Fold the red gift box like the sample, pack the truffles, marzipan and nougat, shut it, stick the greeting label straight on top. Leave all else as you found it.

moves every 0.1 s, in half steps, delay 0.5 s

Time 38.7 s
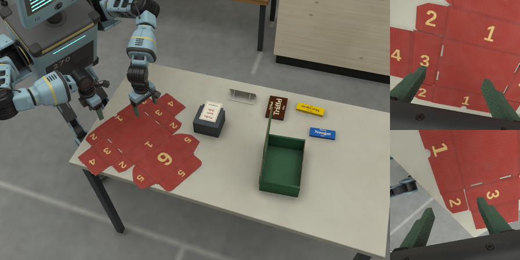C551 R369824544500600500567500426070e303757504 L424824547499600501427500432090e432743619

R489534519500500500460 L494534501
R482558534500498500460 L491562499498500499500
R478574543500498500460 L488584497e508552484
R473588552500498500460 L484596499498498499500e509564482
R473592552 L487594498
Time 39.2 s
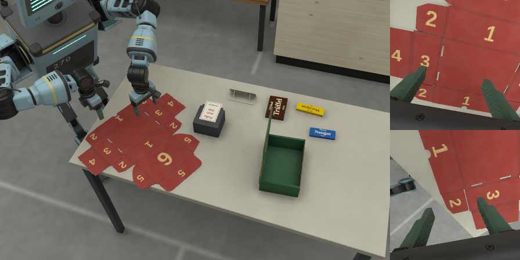C551 R369824544500600500567500426070e304757504 L424824547499600502427500432090e432743619

R478580541500498500500e524544507 L490576501e501550488
R485564526e517534507 L496554499498500499500e506544494
R494548513e511526505 L498538499e504534498
R498536503 L500532500
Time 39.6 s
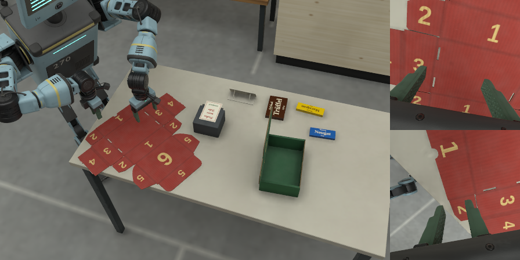C551 R365835551500600500568500427026e306763504 L422836547499600501427500432090e433750616

R500522500 L500520500
R500516500 L502524501
R501512498
hold
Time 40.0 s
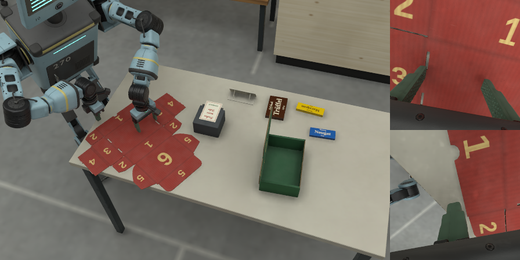C551 R360854560499600500569500428000e312774506 L420854547500600500427500431090e434764614

hold
R512508486 L500528500
R521506476 L502530501
R524504471
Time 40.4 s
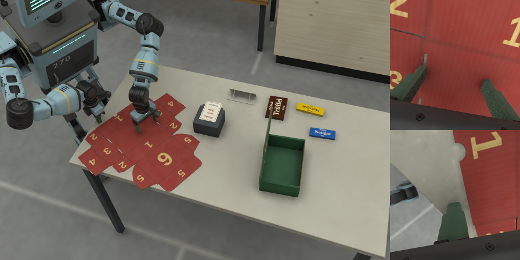C551 R360857561500600500569500427000e312775506 L420855547500600499428500431089e434764613

R518502476
R512500486
R511496488497500498500
R511486488487500487500
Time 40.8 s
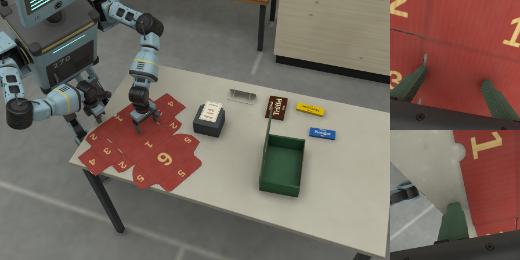C551 R360857560499600500569501428000e312776506 L420855547500600499428500431089e434764613

R512476489477500477500
R514470490472500474500
R515468488473500472500
R518466483473500472500e515474510
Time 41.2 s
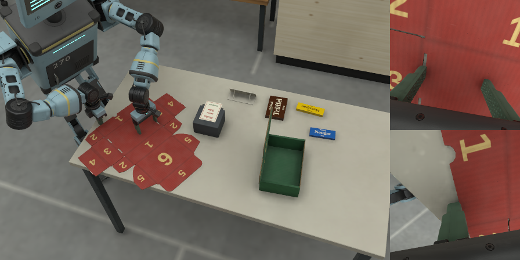C551 R362857558499600500569501428000e312776506 L420855546500600499428500431089e434764613

R522466481473500472500
R524468478480500479500
R527472477489500488500
R527480474497500498500
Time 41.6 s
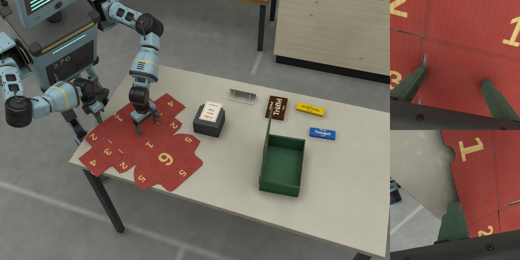C551 R363852557516597483568476430000e313772506 L420855546501600499428500430089e434764613

R526484472504500505500 L498530506
R528490468514500514500
R529498467522500522500
R535504466524500521500
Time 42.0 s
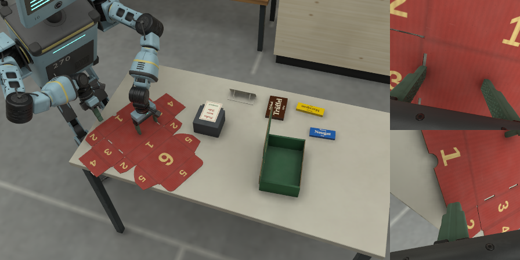C551 R366846553529591470563458435000e315768507 L420855546501600499428500430089e434764613

R535510466521500519500e500500500
R534518463514500512500
R533526464
R529532471498500499500
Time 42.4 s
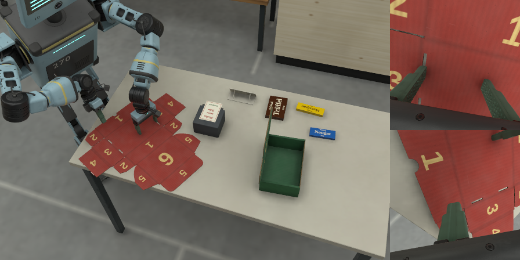C551 R373843547521595477566469432000e311765506 L420855546501600499428500430089e434764613

R524534475495500497500
R518534481494500494500
R514530486493500493500
R508520491494500494500
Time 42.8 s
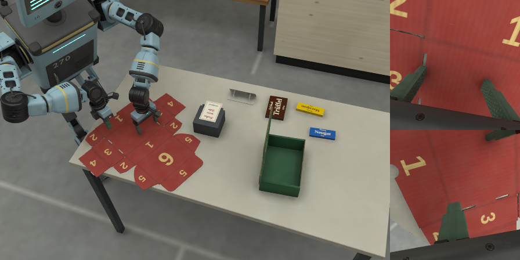C551 R379846540512599488568483429000e312766506 L420855546501600499428500430089e433764613

hold
hold
hold
hold
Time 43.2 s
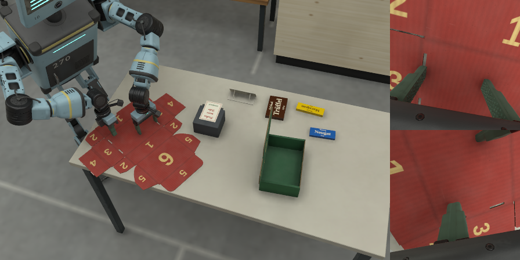C551 R383853536515598485568479430000e314770507 L420855546501600499428500430089e433764613

hold
R505502496
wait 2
R502502497
hold
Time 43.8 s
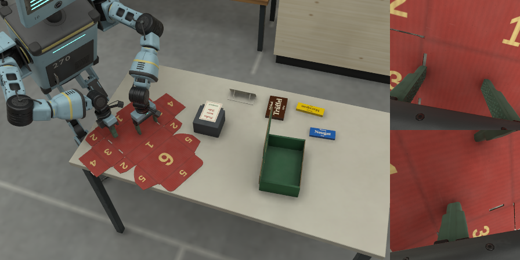C551 R384854535517597483567476430000e314772507 L420855546501600499428500430089e433764613

R501500498
R500482500502500504500
R498460503506500506500
R483446518509500508500
R461448537513500513500e484464494
R440466561514498514500e484474494
R425490577514498514500e484488494
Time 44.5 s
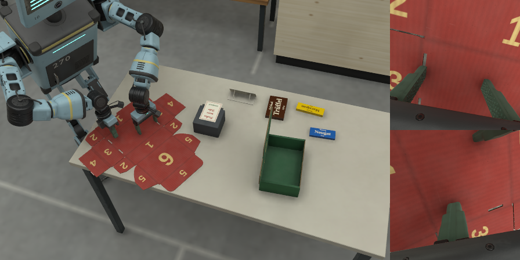C551 R384854535516597483567476430000e314771507 L420855546501600499428500430089e433764613

R422502578513498513500
R429512571511500512500
R452524547509500508500
R478532522
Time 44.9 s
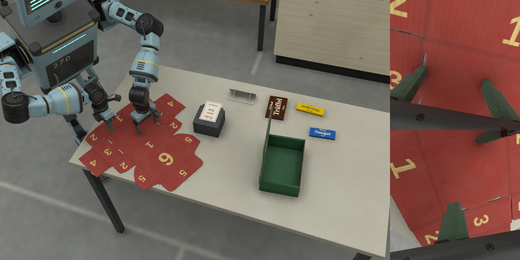C551 R378843541510599490569486429000e311765506 L420855546501600499428500430089e434764613

R494536506
R500538500
R502540497
R504540498
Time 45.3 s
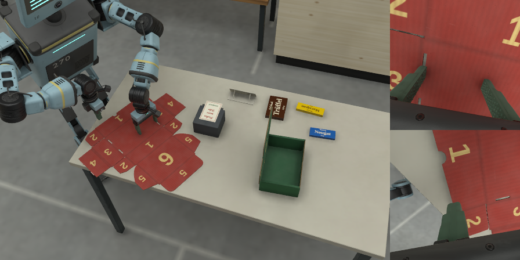C551 R363843556502600498570497429000e309765506 L420855546501600499428500430089e433764613

R502530497
R501520498e506504502
R502510497
hold
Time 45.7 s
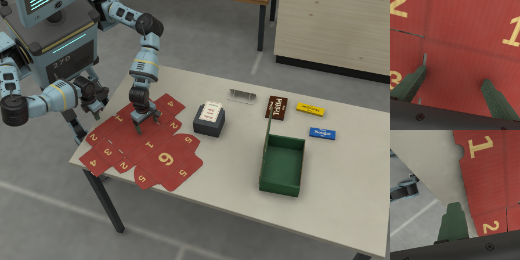C551 R360850559500600500570500429000e310770505 L420855546501600499428500430089e433764613

hold
R503502499
R504502498
R513506487
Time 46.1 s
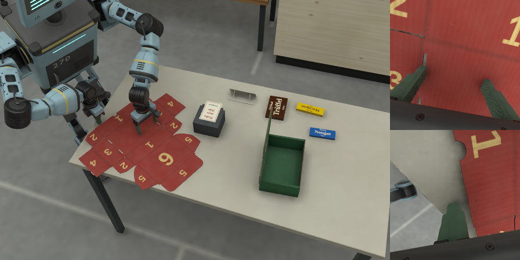C551 R360856559500600500570500429000e311773506 L420855546501600499428500430089e434764613

R522508478
R521504480
R518504481
R514500486
R513496487497500498500
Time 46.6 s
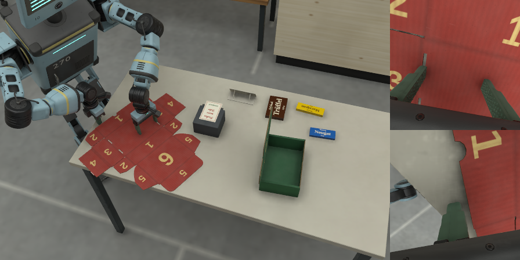C551 R360857559500600500570500429000e311773506 L420855546501600499428500430089e434764613

R512488489486500488500
R512480489477502477500
R514474490473500472500
R515472488473500472500
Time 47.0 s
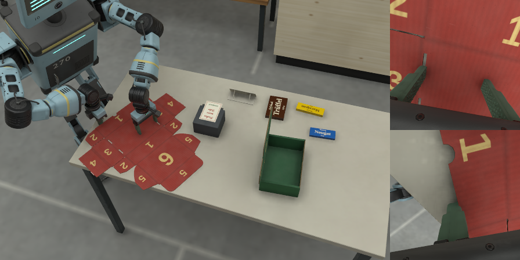C551 R363857556499600501571501429000e311774506 L420855546501600499428500430089e434764613

R516472487473500472500
R516472487474500473500e511482505
R518472483482500481500e508480506
R521474483491500489500
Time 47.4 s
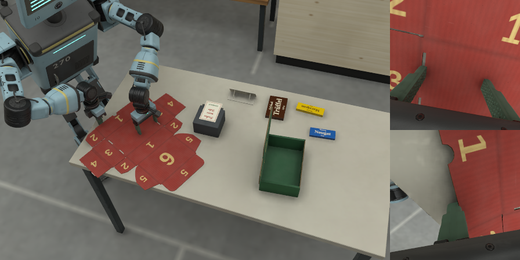C551 R364854555509599490570486430000e312770506 L420855546501600499428500430089e434764613

R523476479499500497500
R525480476505500503500
R530488469514500514500
R534496467522500522500
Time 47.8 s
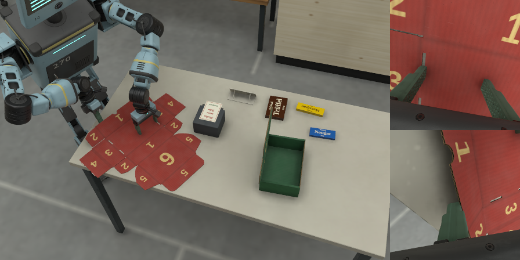C551 R366848552528592472565461435000e314767507 L420855546501600499428500431089e434764613

R537506462523500523500
R538514461520500521500
R537524462513502513500e514514504
R534532463e514514504
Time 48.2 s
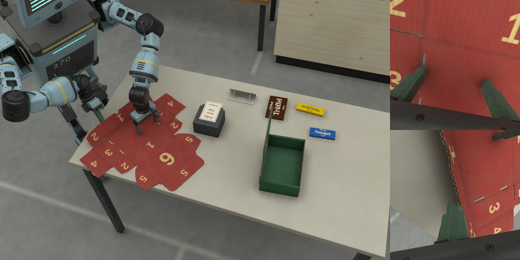C551 R371844548528592472565461435000e311763506 L420855546501600499428500431089e434764613

R528538468500500500500
R522542474497500498500
R516542479494500494500
R515544481493500493500
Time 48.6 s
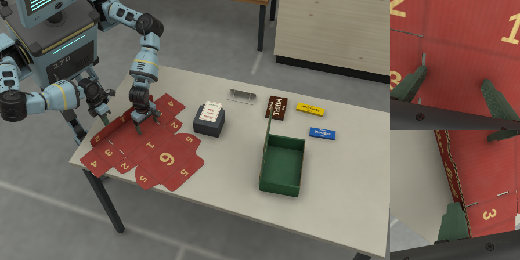C551 R378844541513598486569481431000e312764507 L420855546501600499428500431089e434764613

R511540483
R510536485
hold
hold
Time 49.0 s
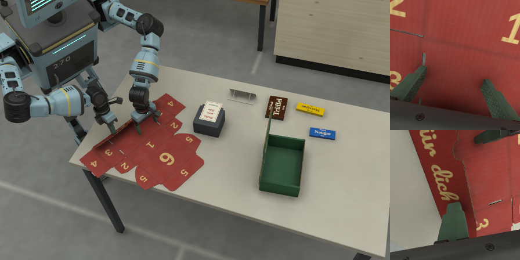C551 R383849536514598486569481430000e314767507 L420855546501600499428500431089e434764613

hold
hold
hold
hold
